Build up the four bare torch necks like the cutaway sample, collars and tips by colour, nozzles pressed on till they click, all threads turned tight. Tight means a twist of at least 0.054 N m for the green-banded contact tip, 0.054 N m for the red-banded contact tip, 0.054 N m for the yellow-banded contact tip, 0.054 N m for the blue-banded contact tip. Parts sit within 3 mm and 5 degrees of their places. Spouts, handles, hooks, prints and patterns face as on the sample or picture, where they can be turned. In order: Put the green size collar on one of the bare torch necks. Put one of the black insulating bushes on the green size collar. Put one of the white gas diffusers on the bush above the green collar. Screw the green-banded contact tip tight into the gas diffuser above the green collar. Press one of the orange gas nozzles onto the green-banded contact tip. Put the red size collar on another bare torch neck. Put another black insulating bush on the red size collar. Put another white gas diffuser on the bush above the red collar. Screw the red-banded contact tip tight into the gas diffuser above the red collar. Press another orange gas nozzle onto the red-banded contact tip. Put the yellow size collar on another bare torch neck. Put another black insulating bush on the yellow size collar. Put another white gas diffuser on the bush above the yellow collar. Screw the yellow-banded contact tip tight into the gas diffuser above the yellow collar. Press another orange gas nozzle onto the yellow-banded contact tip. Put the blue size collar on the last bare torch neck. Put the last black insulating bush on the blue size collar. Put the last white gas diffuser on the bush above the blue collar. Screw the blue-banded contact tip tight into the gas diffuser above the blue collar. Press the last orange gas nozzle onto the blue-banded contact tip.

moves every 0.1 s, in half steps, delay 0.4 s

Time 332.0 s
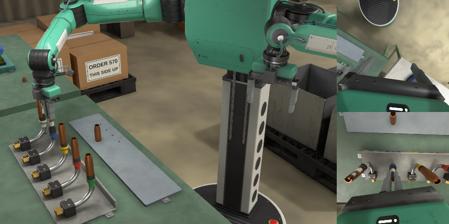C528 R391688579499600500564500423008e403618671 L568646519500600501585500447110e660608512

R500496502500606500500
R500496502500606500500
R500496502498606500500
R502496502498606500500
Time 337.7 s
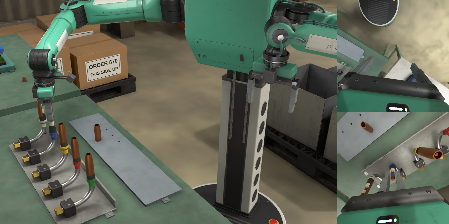C528 R391688579500600499527500404017e403619671 L568646519500600501585500447110e660608512

R502498502500462500500
R502496502500486500500
hold
R500498500
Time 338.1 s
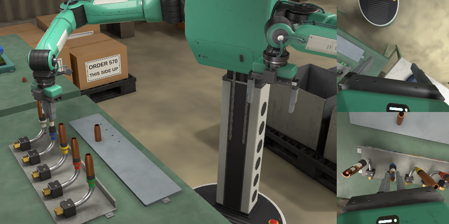C528 R391688579499600499585500447017e403619671 L568646519500600501585500447110e660608512

hold
R502498502500506500482
R502498502500532500500
R502498502500562500500e499494496
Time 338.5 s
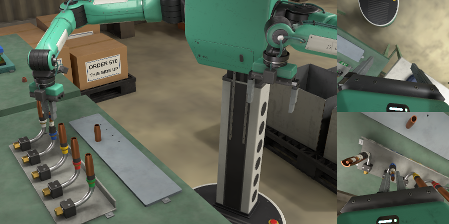C528 R391688579499600499593500463017e403619671 L568646519500600501585500447110e660608512

R502498502500584500500
R502498502500598500500
R502498502500604500500
R502498502500606500500
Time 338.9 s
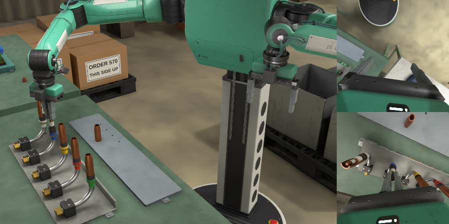C528 R391688579499600500589500454008e403619671 L568646519500600501585500447110e660608512

R502498502500606500500
R502498502498606500500
R502498502498606500500e500496498
R502498502500606500500
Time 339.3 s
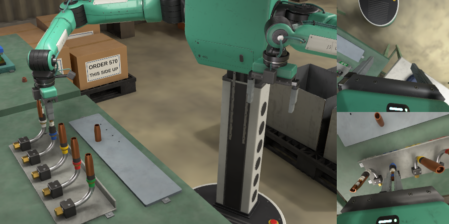C528 R391688579499600500539500408008e403619671 L568646519500600501585500447110e660608512

R502498502500606500500
R502498502498606500500
R502498502498606500500
R502498502500606500500
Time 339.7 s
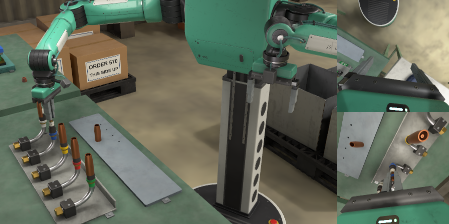C528 R391688579499600500462499408008e403619671 L568646519500600501585500447110e660608512

R502498502500608500500
R502498502498608500500
R502498502498606500500e499496496
R502498502500606500500
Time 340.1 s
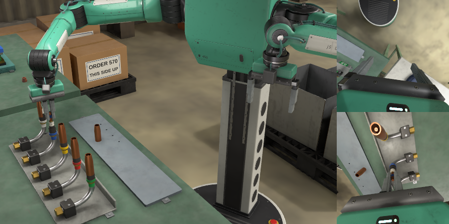C528 R391688579499600500407499462008e403620671 L568646519500600501585500447110e660608512

R502498502500606500500
R502498502500606500500
R502498502500606500500
R502498502500606500500
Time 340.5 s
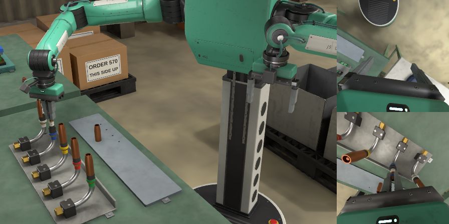C528 R391688579499600499408500540008e403620671 L568646519500600501585500447110e660608512

R502498502500606500500
R502498502500606500500
R502498502500606500500e499496496
R502498502500606500500
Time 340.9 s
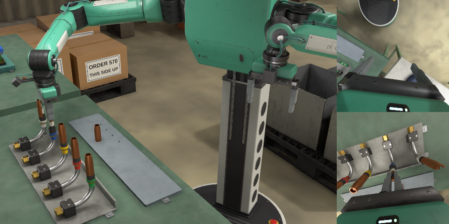C528 R391688579499600500464500593008e403621671 L568646519500600501585500447110e660608512

R502498502500606500500
R502498502498604500500
R502498502498588500500
R502498502500568500500
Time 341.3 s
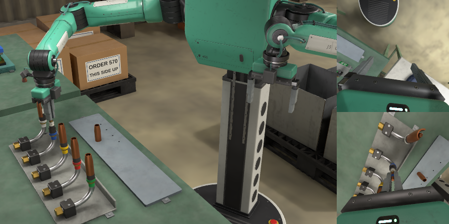C528 R391688579499600500541501591008e403621671 L568646519500600501585500447110e660608512

R502498502500538500500
hold
R502498502500502500500
hold
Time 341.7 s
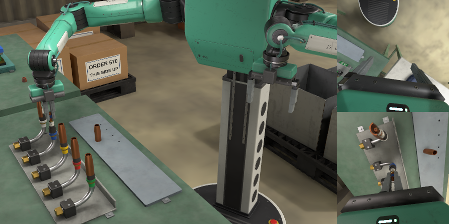C528 R391688579499600500591501540008e403622672 L568646519500600501585500447110e660608512

R502498502500496500510
R502498502500470500509
R502498502500438500500
R500498502500414500500
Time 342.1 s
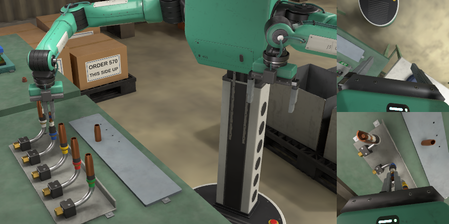C528 R391688579499600500597501524008e403622671 L568646519500600501585500447110e660608512

R500498502500402500500e499494496
R502498502500396500500
R502498500498394500500
R502498502498394500500
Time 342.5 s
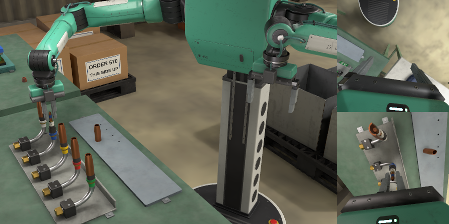C528 R391688579499600500585501553017e403622671 L568646519500600501585500447110e660608512

R500498502500394502500
R500498502500394502500e499494492
R502498500500394500500
R502496502500394500500
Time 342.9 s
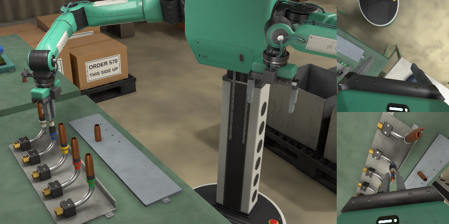C528 R391688579500600499524501597017e403621671 L568646519500600501585500447110e660608512

R502498502500394500500
R500498502500394500500
R502498502500394500500
R502498502500394500500e499494494
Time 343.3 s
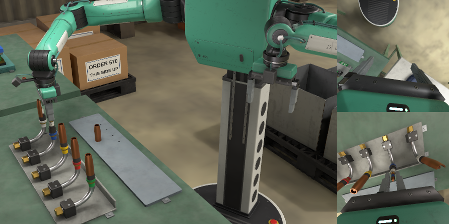C528 R391688579499600499448500585017e403621671 L568646519500600501585500447110e660608512

R502498502500394500500
R500498502500394502500
R502498502500394500500
R502498502500394500500
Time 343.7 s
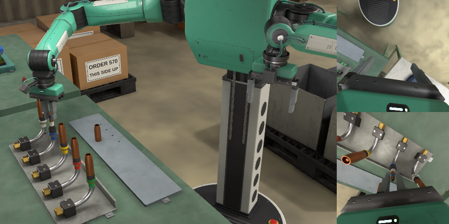C528 R391688579500600500403500523017e403621671 L568646519500600501585500447110e660608512

R500498502500394500500
R500496502500394500500e499494496
R502496502500394500500
R502498500500394500500
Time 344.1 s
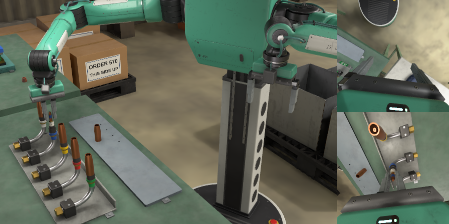C528 R391688579499600500415500447017e403620671 L568646519500600501585500447110e660608512

R502500502500394500500
R502498502500394500500
R502498502500394500500e499496494
R500498502500394500500
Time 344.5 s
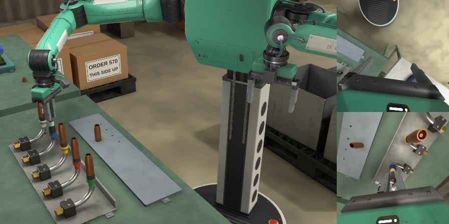C528 R391688579499600500478499402017e403619671 L568646519500600501585500447110e660608512

R500498502500398500500
R502498502500412500500
R502498502500432500500
R502498500500460500500
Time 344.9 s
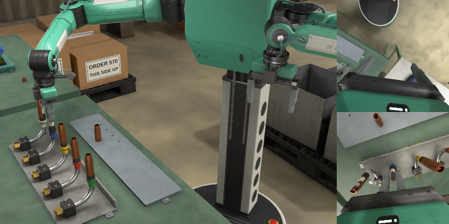C528 R391688579499600500554500416017e403619671 L568646519500600501585500447110e660608512

hold
hold
hold
R502496502500532500483
